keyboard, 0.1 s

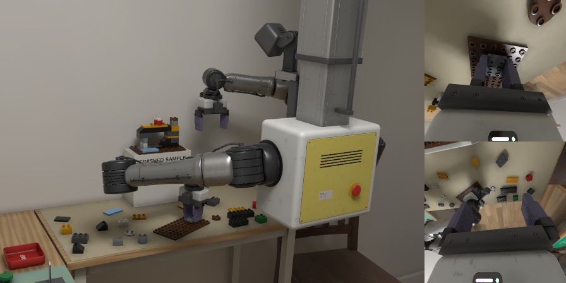R 18 424 1919, 0 100 0, 85 0 52, 94. L -32 709 1748, 0 100 0, 81 0 -59, 31. Base. Camera 734, 1 24 97, 100 -5 0

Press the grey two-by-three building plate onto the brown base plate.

L> x29
